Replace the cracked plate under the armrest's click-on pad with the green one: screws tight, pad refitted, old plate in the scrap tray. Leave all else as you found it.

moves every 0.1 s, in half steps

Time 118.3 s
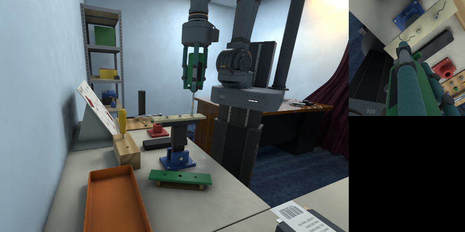C516 R516515402500600499410500456048e566422427

Re503500488
R500522500
hold
Re501498487
hold
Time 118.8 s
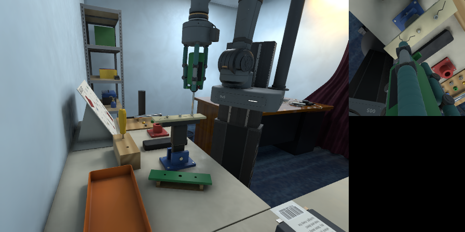C516 R516515402500600499410500456048e567422425

hold
Re501500487
R500524500
hold
hold
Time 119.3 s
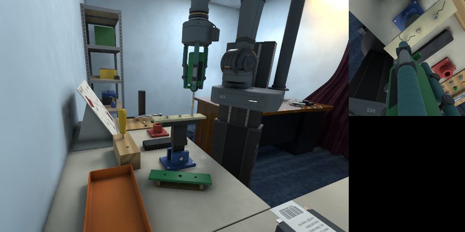C516 R516515402500600499410500456048e568422423

hold
hold
hold
R497500497
hold
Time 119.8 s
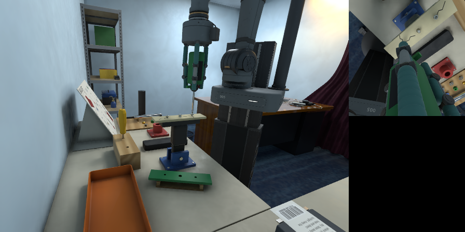C516 R516514402500600499410500456048e568422424

R498502499500500500500
hold
hold
hold
hold
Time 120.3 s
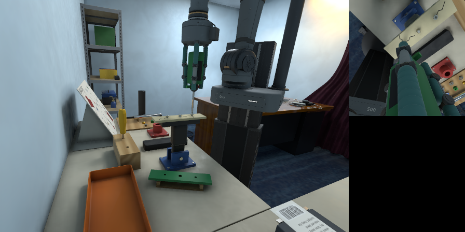C516 R516514402501600500410500456048e568422424

hold
hold
hold
hold
hold
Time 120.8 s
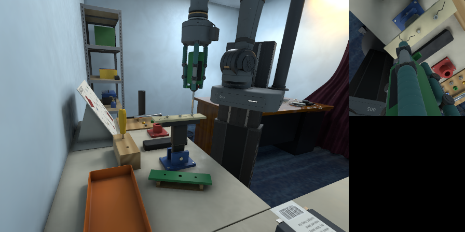C516 R516514402501600500410500456048e567422423

R501510498
R501516498499500502500
R501518498
hold
hold
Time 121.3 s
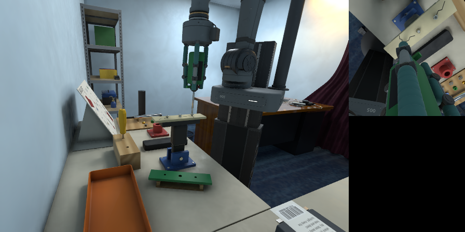C516 R516515402500600500410500456048e568422423

hold
hold
R498490499e513500488
R494464498e519500484
R480448496e499496487
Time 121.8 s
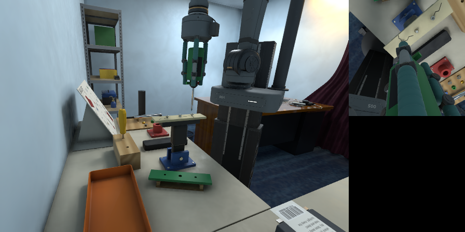C516 R515510401500600499410499456048e570422422

R461450495e470496488
R430470492
R408494487
R401512485
R401520485
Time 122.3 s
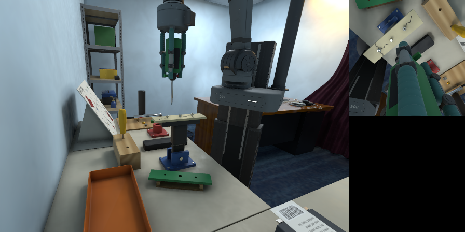C516 R494506398501600500410501456048e551422417

R403522485
R403524485
R404532486
R408540487
R416554489
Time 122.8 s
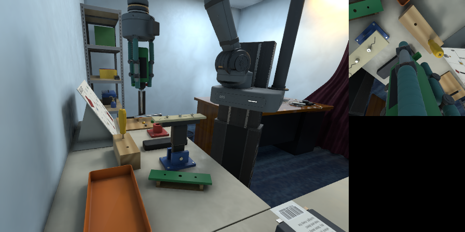C516 R468516394501600500410501456048e525429413

R429568489
R447580492
R465586495
R484576498
R494556498
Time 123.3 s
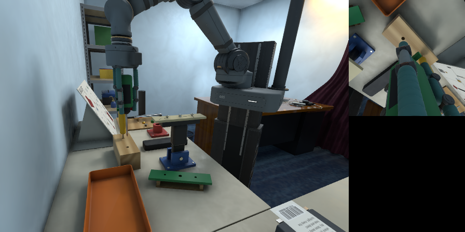C516 R457538392501600500410500456048e509439409

R501528498
R502508501
hold
hold
R499520502
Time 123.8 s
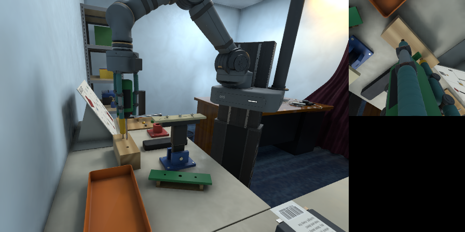C516 R457540392500600499410500456048e509441409

R499546502
R499558502
R500558500
R500558500
R500558500500500500500
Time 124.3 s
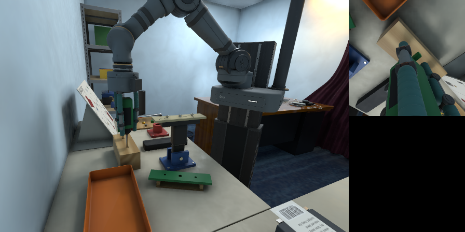C516 R457557393500600500410500456048e503447407

R498546499
R500532500
R500514500
hold
hold
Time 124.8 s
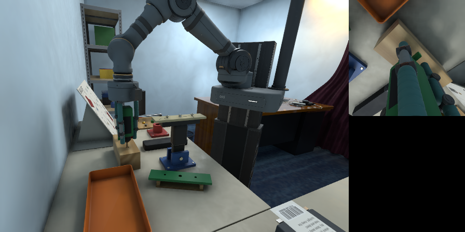C516 R457563393500600500410500456048e500451406

R500502500500500500527
hold
R500500500
hold
hold
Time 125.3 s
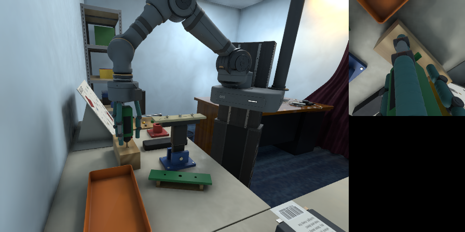C516 R457563392500600500410500456075e500451406

hold
hold
hold
R500466500
R500430500
R502408501
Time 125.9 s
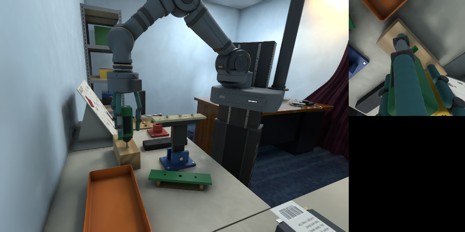C516 R457553393500600499410500456075e503447407

R502402501
R500398500
R502400501501504498460
R513412501501514498460
R530428499500526500460
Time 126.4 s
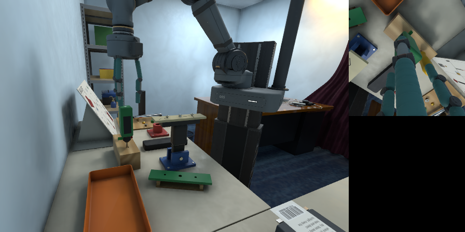C516 R459527393500600499407499463063e512436411

R556456499500532500463
R581482497501534498500
R593506498501534498500e579478490
R598520498503534499500
R598528498503534499500
